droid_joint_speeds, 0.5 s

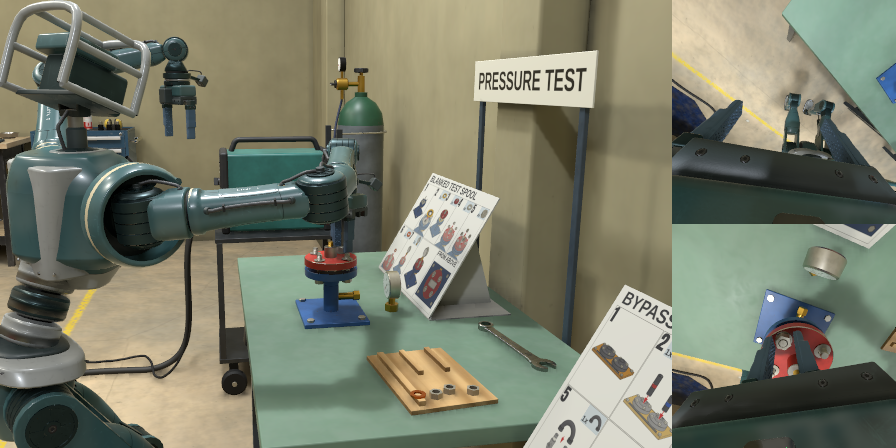R joints 97 39 -86 84 -85 98 -136, 524 -205 149, 1 1 -100, 3 -100 -1, 27. L joints -16 140 41 89 138 -102 30, 391 284 378, 0 0 -100, 0 -100 0, 110. Torso joints 304. Base. Camera -413 -1280 499, 64 74 -21, 76 -65 0

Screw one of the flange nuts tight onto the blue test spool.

[0.01, 0.01, -0.03, 0.00, 0.01, -0.02, 0.05, 0.91, 0.00, 0.00, 0.00, 0.01, 0.00, 0.01, 0.00, 0.00, 0.003, 0.000, 0.000, 0.000]
